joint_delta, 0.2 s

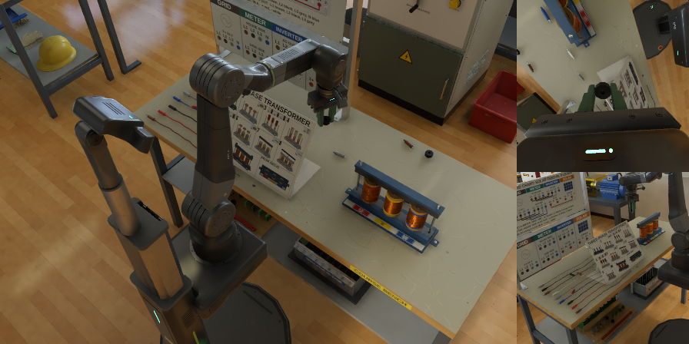R joints 3 20 81 1 78 -70, 502 -88 325, 0 1 -100, -92 39 0, 28. Torso joints 528. Base. Camera -432 -712 1437, 45 45 -77, 66 -75 -5

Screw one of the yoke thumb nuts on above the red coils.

R554533459495509353472 B500500500
